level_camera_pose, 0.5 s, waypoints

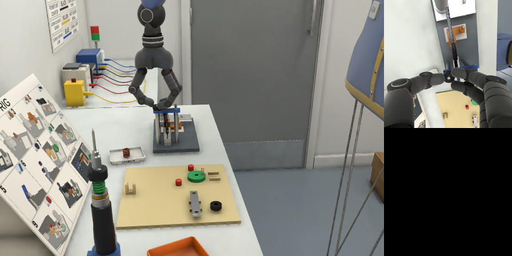R -110 383 1121, 1 100 -1, 98 -1 -17, 12, tips 0 -18 159, 15 16 161, -15 17 161. Camera 520, 0 38 93, 100 1 0
R473596530501600499598499483012t500500500i500500500m500500500

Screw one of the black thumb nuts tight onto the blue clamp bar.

R472596530500600499557499418000t500512493i500487492m500484491
